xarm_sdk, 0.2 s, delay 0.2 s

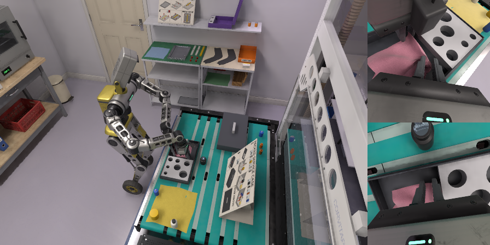R 601 -276 29, 31 -1 -95, -3 -100 0, 18. L 506 -267 26, 49 -62 -61, -79 -62 -1, 18. Base. Camera 826 -1231 1370, -18 68 -71, 98 21 -4
right.set_servo_cartesian([600.6, -275.9, 29.1, -179.9, -18.1, -1.6])
right.set_gripper_position(137)
left.set_servo_cartesian([506.2, -266.8, 26.2, -179.2, -52.1, -52.5])
left.set_gripper_position(138)
base.move(0.0, 0.0, 0.0)

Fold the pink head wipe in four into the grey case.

right.set_servo_cartesian([601.8, -276.1, 65.1, -180.1, -18.1, -1.7])
left.set_servo_cartesian([501.5, -266.6, 67.0, -179.4, -52.1, -52.3])
base.move(0.1, 0.0, 0.0)
